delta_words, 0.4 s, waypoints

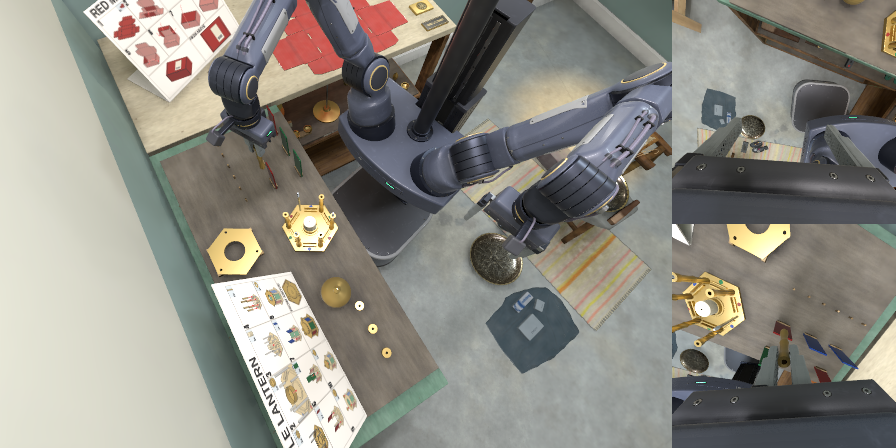R -165 680 437, 0 100 0, -86 0 50, 14. L 363 603 197, 0 100 0, -71 0 71, 110. Base. Camera 908, 5 94 33, 100 -5 0

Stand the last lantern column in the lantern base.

R right 102 up 18 near 82 tipaway 0 close 14 L near 1 B500500500
